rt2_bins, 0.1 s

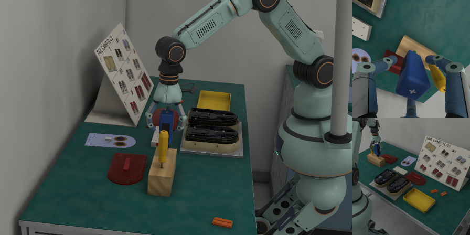R 467 298 177, 0 1 -100, -1 100 1, 70, tips 0 -43 146, 37 22 146, -38 22 147. Base. Camera 321 1789 871, 7 -91 -40, -99 -10 6

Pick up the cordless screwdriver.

0 128 128 120 128 129 126 129 128 128 128 128 128 128 128 128 128 128 128 128
